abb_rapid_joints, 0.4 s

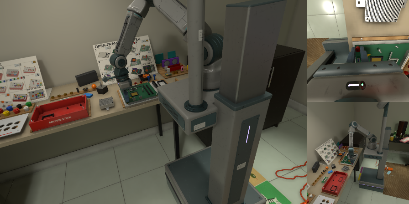R joints -21 48 42 119 -58 35 -167, 307 376 44, 0 0 -100, 100 2 0, 15. Torso joints 537. Base. Camera -582 491 544, 82 -25 -52, -35 -93 -11
MoveAbsJ [-21.3,47.9,42.2,119.2,-57.7,35.3,-166.9], vmax, fine, tool0;
g_MoveTo 14.6;
Set_torso [537.4];
Set_base [0.0,0.0,0.0];

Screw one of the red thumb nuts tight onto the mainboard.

MoveAbsJ [-28.1,44.1,33.5,119.3,-48.3,29.7,-129.9], vmax, fine, tool0;
g_MoveTo 9.6;
